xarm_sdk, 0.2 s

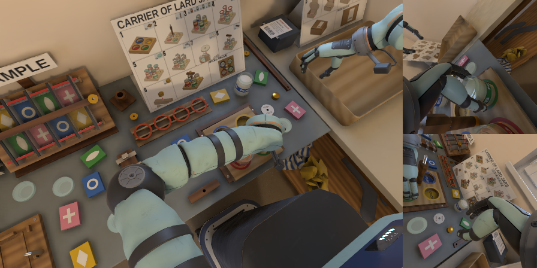R 428 -299 207, -2 0 -100, 83 56 -2, 39, tips 13 14 104, 18 65 105, 3 65 106. L 347 -122 73, 4 0 -100, -19 98 -1, 68, tips 13 1 104, 18 -79 105, 3 -80 105. Base. Camera 255 210 656, 33 -25 -91, -51 -86 6
right.set_servo_cartesian([428.0, -298.6, 206.7, -179.1, -0.4, 124.1])
right.set_gripper_position(407)
right.move_thumb(12.7, 13.9, 104.4)
right.move_index(18.1, 65.1, 105.2)
right.move_middle(3.4, 65.1, 105.6)
left.set_servo_cartesian([347.2, -122.5, 72.8, -179.5, 2.0, -169.3])
left.set_gripper_position(715)
left.move_thumb(12.7, 0.8, 104.5)
left.move_index(18.1, -79.3, 105.3)
left.move_middle(3.3, -79.9, 105.4)
base.move(0.0, 0.0, 0.0)

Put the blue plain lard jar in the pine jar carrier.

right.set_servo_cartesian([455.5, -281.1, 191.9, -179.1, -0.5, 120.6])
right.set_gripper_position(703)
right.move_thumb(12.7, -2.1, 104.4)
right.move_index(18.1, 81.1, 105.2)
right.move_middle(3.4, 81.1, 105.6)
left.set_servo_cartesian([348.2, -121.2, 106.3, -179.6, 1.9, -169.3])
left.set_gripper_position(716)
left.move_index(18.1, -79.5, 105.2)
left.move_middle(3.3, -80.3, 105.4)
